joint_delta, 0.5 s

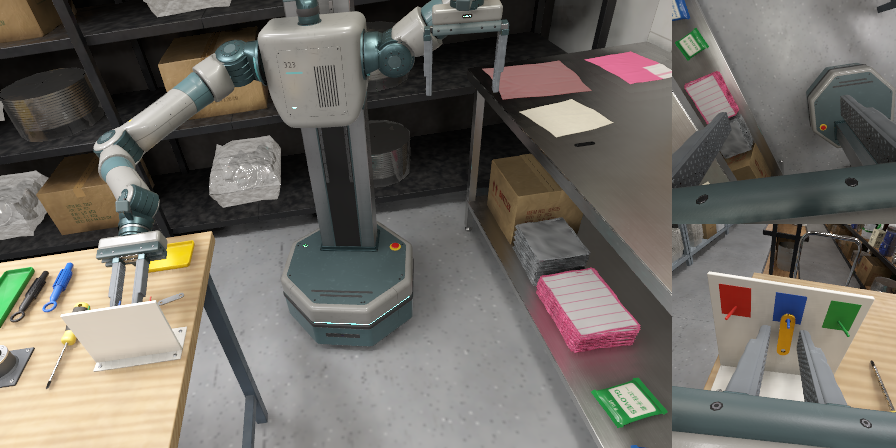R joints 68 45 -70 92 -155 38 54, 880 -257 99, 91 21 -35, 23 -97 0, 32. L joints -5 126 28 115 -49 92 -144, 412 398 321, 0 0 -100, 0 -100 0, 128. Torso joints 635. Base. Camera 1381 311 736, -76 -18 -63, -14 98 -12

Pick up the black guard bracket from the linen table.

R486572519632496558529503 L499500500500499499500500 T501 B500500500
